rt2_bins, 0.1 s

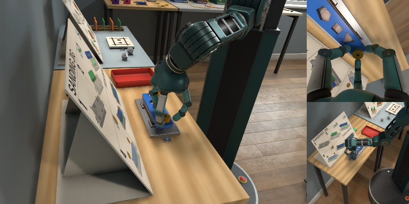R 389 -230 57, 1 0 -100, 65 76 0, 43, tips 0 -30 152, 26 15 152, -26 15 152. Base. Camera 949 -176 432, -85 -14 -51, -21 97 9

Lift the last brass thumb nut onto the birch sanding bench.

0 128 128 128 129 128 89 181 128 129 128 127 127 128 128 128 128 128 128 128
